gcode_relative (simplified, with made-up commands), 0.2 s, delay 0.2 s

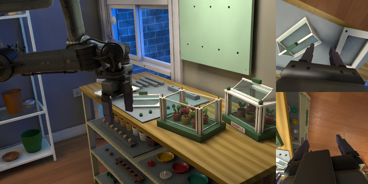R 463 22 254, 0 0 -100, 0 -100 0, 94. L -4 634 116, 1 0 -100, -97 23 -1, 52. Base. Camera 1090 -683 643, -58 75 -32, 81 59 -7

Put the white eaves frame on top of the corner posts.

T2 G91 G1 X-33.1 Y9.9 Z-16.0
